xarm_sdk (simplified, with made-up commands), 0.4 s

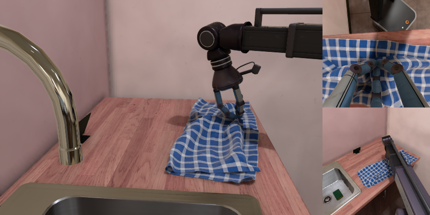R 124 -559 63, -22 26 -94, 97 17 -18, 1, tips 0 -5 147, 6 4 148, -11 7 148. Camera 896 -37 369, -63 -71 -30, -75 66 -1
arm.set_servo_cartesian([124.1, -558.7, 63.5, -169.3, -17.0, 96.5])
arm.set_gripper_position(4)
arm.move_thumb(0.0, -5.0, 147.5)
arm.move_index(6.2, 3.6, 147.7)
arm.move_middle(-10.8, 7.0, 148.3)

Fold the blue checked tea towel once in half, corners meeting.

arm.set_servo_cartesian([124.0, -558.8, 91.9, -169.3, -16.9, 96.5])
arm.set_gripper_position(0)
arm.move_thumb(0.0, 4.8, 142.6)
arm.move_index(-5.7, -3.7, 140.0)
arm.move_middle(2.5, -1.3, 140.6)
